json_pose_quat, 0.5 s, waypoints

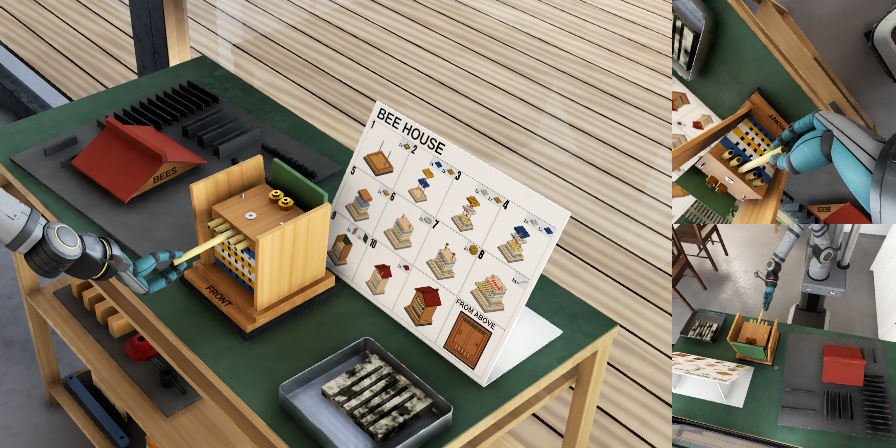R 499 -242 139, 100 2 0, 0 0 -100, 3, tips 13 31 105, 20 48 106, 5 46 106. Base. Camera -79 -1334 1131, 51 61 -60, 78 -63 1
{"arm": {"position": [0.499, -0.242, 0.139], "rotation": [0.504, -0.504, 0.498, -0.494], "gripper": 0.003, "thumb": [0.013, 0.031, 0.105], "index": [0.020, 0.048, 0.106], "middle": [0.005, 0.046, 0.106]}, "base": [0.000, 0.000, 0.000]}

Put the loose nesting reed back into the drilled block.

{"arm": {"position": [0.562, -0.240, 0.144], "rotation": [0.494, -0.514, 0.505, -0.486], "gripper": 0.000, "thumb": [0.013, 0.038, 0.103], "index": [0.019, 0.044, 0.104], "middle": [0.005, 0.043, 0.104]}}
